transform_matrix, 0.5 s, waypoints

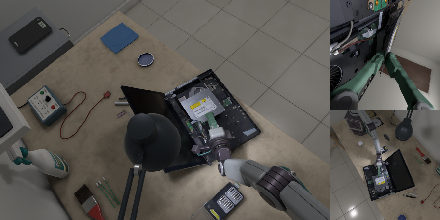R 354 -537 789, 20 -92 -35, 7 -34 94, 0. Camera 372 -196 1590, 17 -42 -89, -98 -3 -17
matrix: 0.977 0.070 0.200 0.354 0.212 -0.339 -0.917 -0.537 0.004 0.938 -0.346 0.789; gripper: 0.000

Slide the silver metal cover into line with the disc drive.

matrix: 0.977 0.069 0.199 0.354 0.211 -0.339 -0.917 -0.537 0.004 0.938 -0.346 0.788; gripper: 0.015
